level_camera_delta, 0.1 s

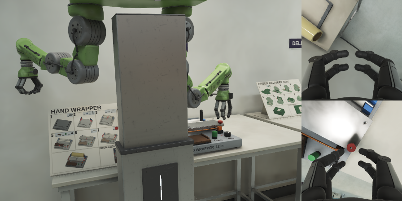R 397 323 1382, 0 100 0, 67 0 75, 35, tips 18 -25 146, 18 25 146, -18 24 146, -18 -25 147. L -658 150 1340, 0 100 0, -61 0 -79, 14, tips 18 15 131, 18 -15 131, -18 -15 130, -18 15 131. Base. Camera 462, -1 15 99, 100 4 0

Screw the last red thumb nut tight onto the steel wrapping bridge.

R499500500t500500500i500501500m500500500r500501500 L500500500500500500500t500500500i500500500m500500500r500500500 B500500500
